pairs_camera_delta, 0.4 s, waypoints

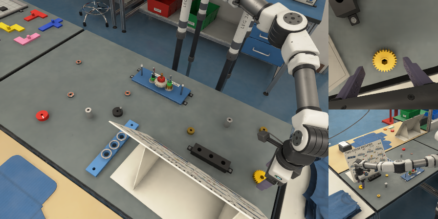R 322 209 661, -9 61 79, 60 -60 53, 78. Base. Camera 662, 9 -61 -79

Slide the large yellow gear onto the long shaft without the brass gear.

position x=+0 y=+6 z=+12 rotation rx=+0.5 ry=-6.7 rz=-8.7 grip=-12 | base forward=+0 left=+0 turn_left=+0.0
